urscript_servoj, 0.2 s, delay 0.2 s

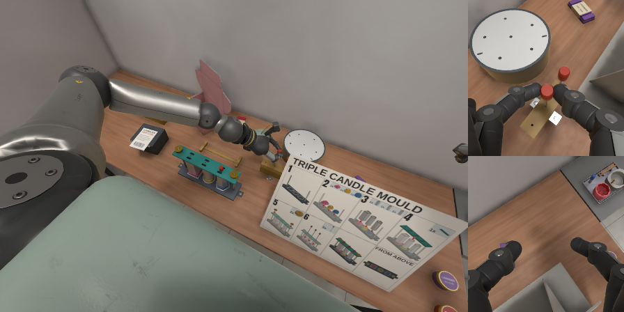R joints 124 51 -123 113 -78 -19 -94, 602 -377 1133, 48 -33 -81, -49 -87 6, 52, tips 0 -36 145, 23 103 129, 0 34 146, -23 103 129. L joints 71 56 -101 114 -16 -15 162, 554 86 954, 47 -61 -64, -81 -58 -5, 10, tips 0 16 144, 23 -86 141, 0 -12 146, -23 -86 142. Torso joints 818. Base. Head 29 56. Camera 118 34 1532, 49 27 -83, 48 -88 0
servoj([2.1609, 0.8919, -2.1534, 1.9644, -1.3547, -0.3402, -1.6412]) # right
rq_move(149) # right
set_thumb([0.000, -0.036, 0.145]) # right
set_index([0.023, 0.103, 0.129]) # right
set_middle([0.000, 0.034, 0.146]) # right
set_ring([-0.023, 0.103, 0.129]) # right
servoj([1.2341, 0.9784, -1.7629, 1.9909, -0.2868, -0.2660, 2.8264]) # left
rq_move(236) # left
set_thumb([0.000, 0.016, 0.144]) # left
set_index([0.023, -0.086, 0.141]) # left
set_middle([0.000, -0.012, 0.146]) # left
set_ring([-0.023, -0.086, 0.142]) # left
set_torso([0.818])
set_base([0.000, 0.000, 0.0000])
set_head([0.5007, 0.9800])

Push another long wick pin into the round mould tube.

servoj([2.1619, 0.8917, -2.1528, 1.9652, -1.3559, -0.3395, -1.6402]) # right
rq_move(148) # right
set_index([0.023, 0.102, 0.129]) # right
set_ring([-0.023, 0.102, 0.129]) # right
servoj([1.4161, 1.0793, -1.6974, 2.1509, -0.4899, -0.2388, 3.0071]) # left
rq_move(255) # left
set_thumb([0.000, 0.004, 0.140]) # left
set_index([0.023, -0.082, 0.144]) # left
set_middle([0.000, 0.007, 0.137]) # left
set_ring([-0.023, -0.085, 0.143]) # left
set_head([0.4996, 0.9800])
